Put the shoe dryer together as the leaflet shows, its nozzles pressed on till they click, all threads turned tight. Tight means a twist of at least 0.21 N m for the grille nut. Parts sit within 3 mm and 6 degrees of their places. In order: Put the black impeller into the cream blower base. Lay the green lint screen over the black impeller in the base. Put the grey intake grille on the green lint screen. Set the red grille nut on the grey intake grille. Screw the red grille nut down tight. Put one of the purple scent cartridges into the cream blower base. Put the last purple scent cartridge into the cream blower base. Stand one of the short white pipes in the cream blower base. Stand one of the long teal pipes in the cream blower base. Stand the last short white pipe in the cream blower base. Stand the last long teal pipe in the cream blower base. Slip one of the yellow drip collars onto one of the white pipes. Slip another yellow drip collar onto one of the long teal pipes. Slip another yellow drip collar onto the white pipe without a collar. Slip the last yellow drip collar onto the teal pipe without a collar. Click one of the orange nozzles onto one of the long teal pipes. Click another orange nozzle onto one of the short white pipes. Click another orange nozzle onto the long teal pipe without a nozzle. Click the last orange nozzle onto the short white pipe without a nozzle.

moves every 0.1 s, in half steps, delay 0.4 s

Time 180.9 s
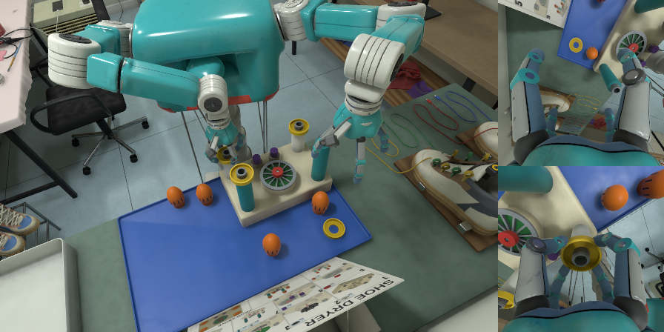C553 R469667388500600500446500584056t500466623i535500623m500535623r465500623e402586389 L541632349500600500400500504116t500565624i565500624m500435624r435500624e574599411

R481448492 L499602493498516499500t500494500i496500500m500504500r504500500
R456444481t500498500 L497600496500512500500t500493500i496500500m500504500r504500500
R434450467i501500500 L499602497500508500500i500500499m500500499r500500499
R420468459 L501604498500506500500t500493500i482500498m500518498r518500498
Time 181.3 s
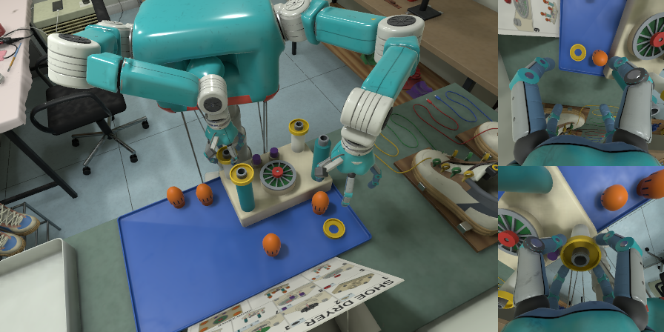C553 R469667387500600500446500584062t500463623i537500623m500538623r463500623e402586389 L541652346499600500403500524097t500557624i553500624m500447624r447500624e576606409

R410486456 L500600500t500500499i498500500m500502500r502500500
R406500455 L500586500t500498499
R408508455 L499566502497502501500
R408514455e428512511 L499536502t500499500
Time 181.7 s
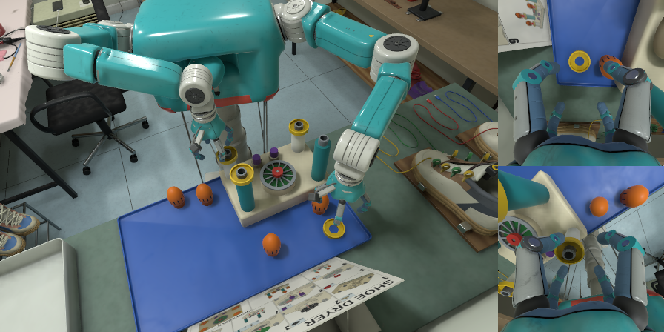C553 R461656383501600499446501584066t500460623i539500623m500540623r461500623e391581390 L541676344500600500406500533083t500549624i548500623m500452623r452500623e575618408

R409516454e433512514
R411518455
R410520456
R411522455 L501496503
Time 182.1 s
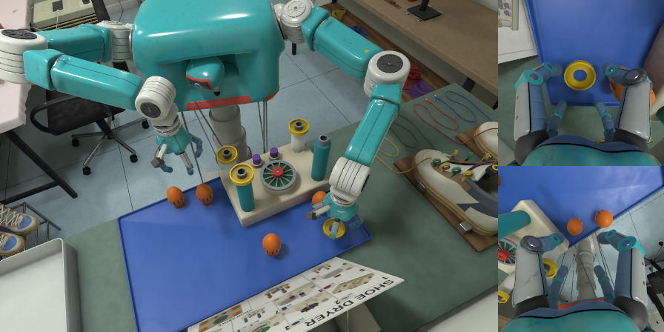C553 R440655372501600500446501584066t500460623i540500623m500540623r461500623e372583391 L541696344500600500406500535077t500546623i544500623m500456623r456500623e574628407

R414526457
R429532467
R449532477
R475518487
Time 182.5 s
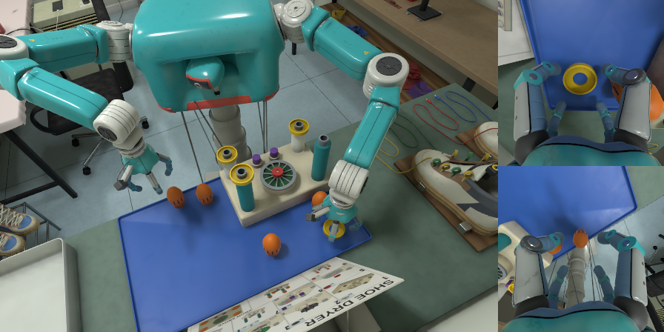C553 R420660361501600500446501584066t500460623i540500623m500540623r461500623e358587395 L541697344500600499407500536078t500546623i545500623m500455623r455500623e574628407

R495504497498500499500
hold
hold
R499496502 L500514500501498498500t500496500i496500500m500504500r504500500
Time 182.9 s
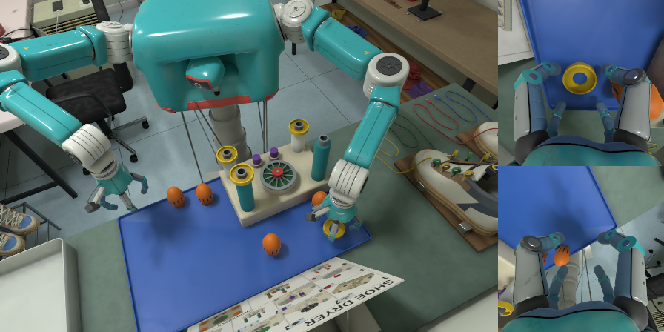C553 R404668353500600500446500584066t500460623i540500623m500540623r461500623e349593397 L541697344500600499407500536078t500546623i545500623m500455623r455500623e574628407

L501530498t500495500i495500500m500505500r505500500
L502532501t500495500
L502524501t500495500i495500500m500505500r505500500
L499512502t500495500i495500500m500505500r505500500
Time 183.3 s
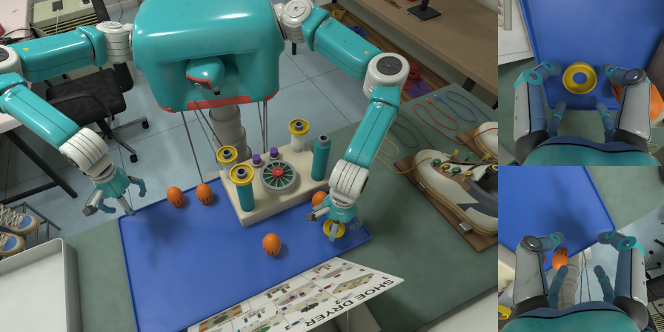C553 R404668353501600499446501584066t500460623i540500623m500540623r461500623e349593397 L541697344500600499407500536078t500546623i545500623m500455623r455500623e574628407

L499502502t500495500i495500500m500505500r505500500
Lt500495500i495500500m500505500r505500500
Lt500495500i495500500m500505500r505500500
Lt500495500i495500500m500506500r505500500
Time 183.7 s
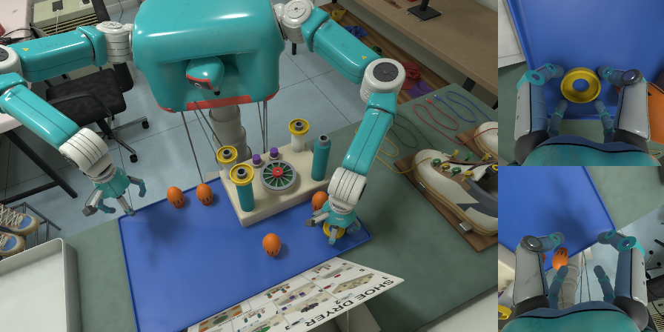C553 R404668353501600499446501584066t500460623i540500623m500540623r461500623e349593397 L542704343500600500406500535068t500541623i541500623m500460623r459500623e572632407

Lt500499500i498500499m500502499r502500499
Lt500496499i493500498m500508498r507500498
L501492503t500492497i487500496m500513496r512500496
L501466503t500490497i485500496m500515496r515500496
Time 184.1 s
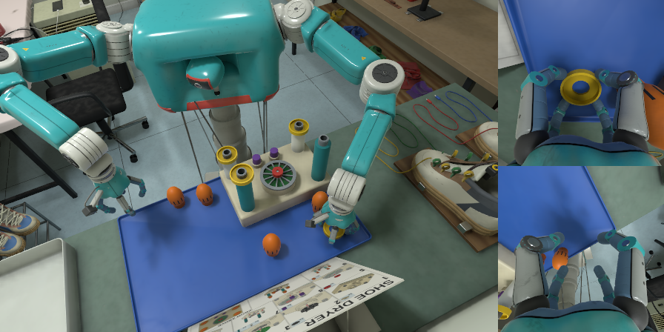C553 R404668353501600499446501584066t500460623i540500623m500540623r461500623e349593397 L542704343500600500406500535057t500535623i535500624m500465624r465500624e572632407

L499436502m500514496r514500496
L498410504
L498398508
L498394512
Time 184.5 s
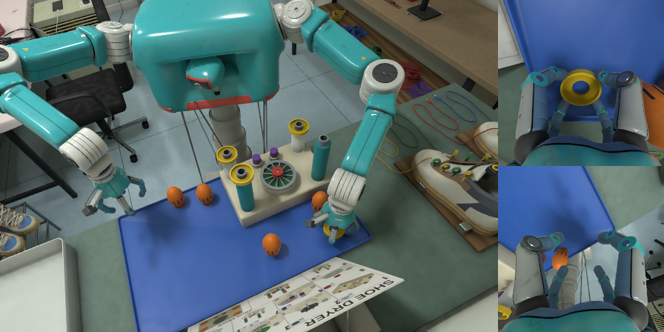C553 R404668352501600499446501584066t500460623i540500623m500540623r461500623e349593397 L542703344500600500406500535055t500534623i534500623m500466623r466500623e573631407

L498394517
L498396521
L494398528
L492400536
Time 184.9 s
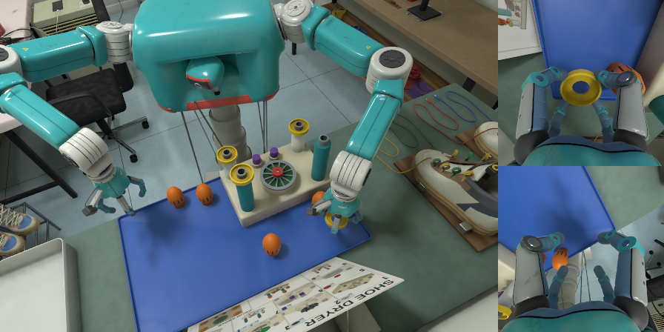C553 R404668353501600499446501584066t500460623i540500623m500540623r461500623e349593397 L541684344500600499406501535054t500534623i534500623m500466623r466500623e576620408

L492404545
L491412559
L490422570
L486434581
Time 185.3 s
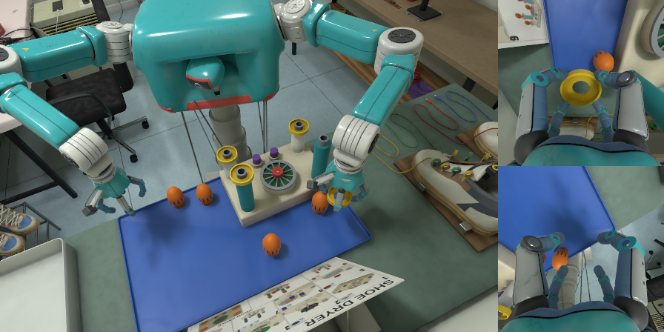C553 R404668353501600499446501584066t500460623i540500623m500540623r461500623e349593397 L540662350500600499406501535054t500534623i534500623m500466623r466500623e579610412

L483448586
L484474580
L488498569
L492522545
